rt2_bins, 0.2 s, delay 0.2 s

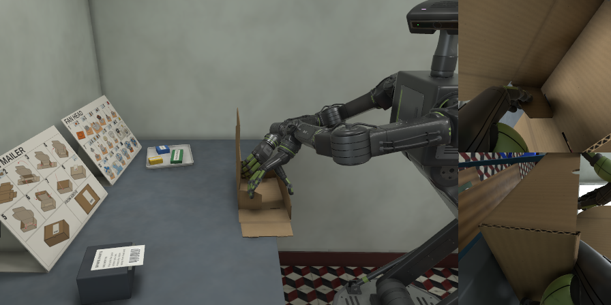R 605 -149 26, 74 1 -68, 0 100 1, 24, tips 15 27 124, 21 65 125, 4 66 125, -13 66 121, -28 68 109. L 526 77 56, -8 43 -90, -99 -11 3, 96, tips 15 18 119, 23 -112 121, 1 -113 122, -13 -113 119, -28 -110 98. Base. Camera 610 1115 605, 5 -93 -36, -100 -4 -2

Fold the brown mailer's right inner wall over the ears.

0 127 128 128 128 128 128 192 128 128 128 128 128 128 128 128 128 128 128 128 128 128 128 128 128 128 128 128 128 0 128 128 128 127 128 128 129 128 128 128 128 128 128 128 128 128 128 128
